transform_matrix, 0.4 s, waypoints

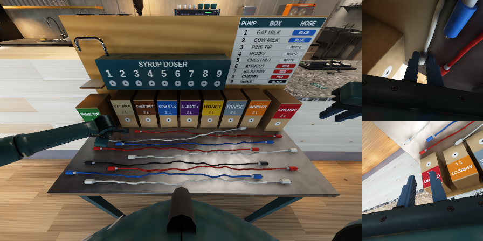R 391 -446 1077, 45 -20 -87, 39 92 -1, 26. L 509 394 820, 30 51 -81, -94 1 -34, 15. Base. Head 0 41. Camera 113 0 1303, 75 0 -66, 0 -100 0
right matrix: -0.805 0.389 0.448 0.391 0.333 0.921 -0.202 -0.446 -0.491 -0.014 -0.871 1.077; gripper: 0.026
left matrix: 0.166 -0.939 0.301 0.509 -0.862 0.010 0.507 0.394 -0.479 -0.344 -0.807 0.820; gripper: 0.015
base: 0.000 0.000 0.000
head: 0.001 0.722

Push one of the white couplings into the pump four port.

right matrix: -0.805 0.389 0.448 0.391 0.333 0.921 -0.203 -0.446 -0.491 -0.014 -0.871 1.078
left matrix: 0.165 -0.941 0.295 0.498 -0.862 0.008 0.506 0.394 -0.479 -0.338 -0.810 0.821; gripper: 0.011
